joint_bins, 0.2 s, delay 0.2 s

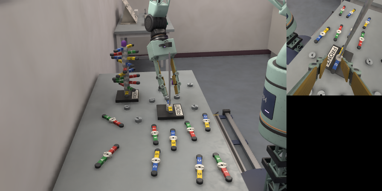R joints 26 46 121 36 42 12, 555 -109 101, -16 52 -84, 95 32 1, 50. Torso joints 149. Camera 678 1141 645, 1 -91 -41, -100 1 -4

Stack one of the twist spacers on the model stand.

132 129 143 132 115 114 73 128
